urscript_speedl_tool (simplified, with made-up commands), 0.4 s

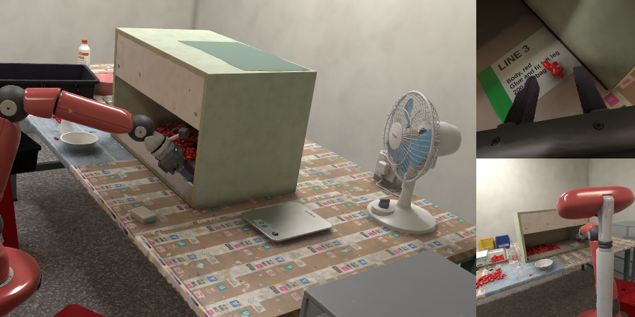R -43 673 1534, 76 64 8, 11 0 -99, 44. Camera 734, 4 36 93, 99 -12 0

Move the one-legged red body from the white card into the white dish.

speedl(in_tool([0.002, -0.001, 0.039, 0.00, 0.00, 0.00]), a=5)
rq_move(153)
